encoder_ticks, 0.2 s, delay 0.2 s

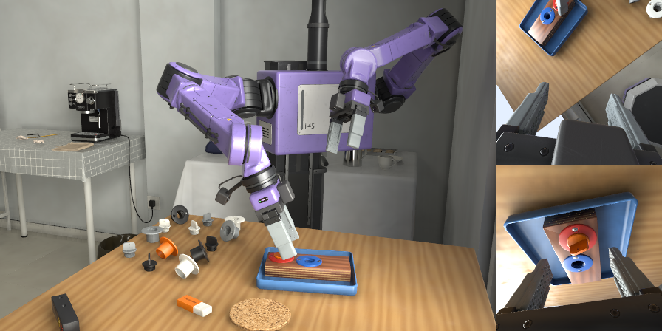R joints 112 55 49 77 112 65 106, 607 -340 62, 20 37 -91, -88 48 0, 78. L joints 134 7 68 102 -51 -56 13, 438 -131 213, 31 -34 -89, -95 -5 -31, 80. Torso joints 682. Camera 1406 -712 406, -92 33 -21, 34 94 0
3324,2675,2604,2928,3322,2788,3249,78,3569,2124,2820,3203,1464,1412,2192,80,682

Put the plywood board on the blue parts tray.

3488,2761,2570,3072,3237,2875,3317,78,3569,2124,2820,3203,1464,1412,2192,80,682
